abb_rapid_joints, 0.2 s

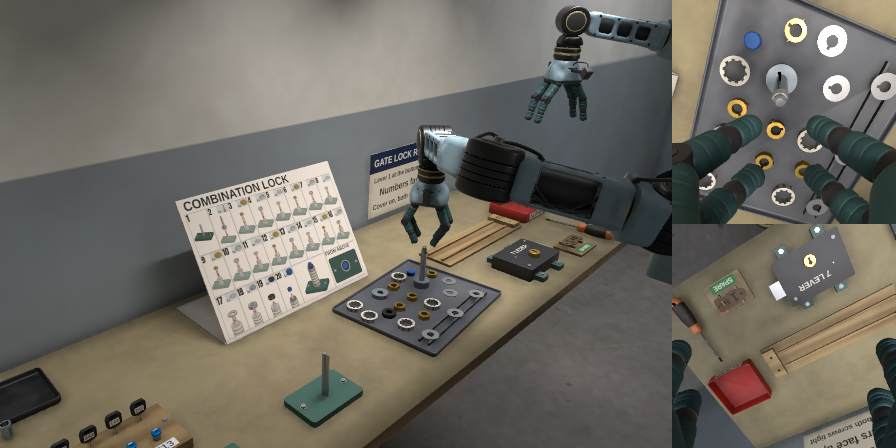R joints 146 33 -124 82 133 -98 -26, 472 -199 379, 0 0 -100, 44 90 0, 112, tips 19 -66 131, 19 66 131, -19 66 131, -19 -66 131. L joints 105 39 -108 84 -78 83 -110, 541 203 145, 0 0 -100, -89 -46 0, 27, tips 19 22 131, 19 -21 131, -19 -21 131, -19 21 131. Torso joints 657. Base. Camera -143 1153 660, 66 -64 -39, -69 -72 2
T_ROB_R: MoveAbsJ [145.6,33.0,-124.5,81.9,133.1,-98.5,-25.7], vmax, fine, tool0;
T_ROB_R: g_MoveTo 111.7;
T_ROB_R: Set_thumb [18.6,-65.9,131.2];
T_ROB_R: Set_index [18.6,65.7,131.2];
T_ROB_R: Set_middle [-18.6,65.7,131.2];
T_ROB_R: Set_ring [-18.6,-65.7,131.2];
T_ROB_L: MoveAbsJ [105.2,38.6,-108.1,83.6,-77.5,82.9,-110.1], vmax, fine, tool0;
T_ROB_L: g_MoveTo 26.8;
T_ROB_L: Set_thumb [18.6,21.6,131.1];
T_ROB_L: Set_index [18.6,-21.4,131.3];
T_ROB_L: Set_middle [-18.6,-21.4,131.3];
T_ROB_L: Set_ring [-18.6,21.4,131.3];
Set_torso [657.4];
Set_base [0.0,0.0,0.0];

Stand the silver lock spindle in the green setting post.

T_ROB_L: MoveAbsJ [104.6,38.3,-108.3,83.2,-77.7,82.3,-109.5], vmax, fine, tool0;
T_ROB_L: g_MoveTo 27.0;
T_ROB_L: Set_thumb [18.6,21.6,131.8];
T_ROB_L: Set_index [18.6,-21.8,131.3];
T_ROB_L: Set_middle [-18.6,-21.8,131.3];
T_ROB_L: Set_ring [-18.6,21.8,131.4];
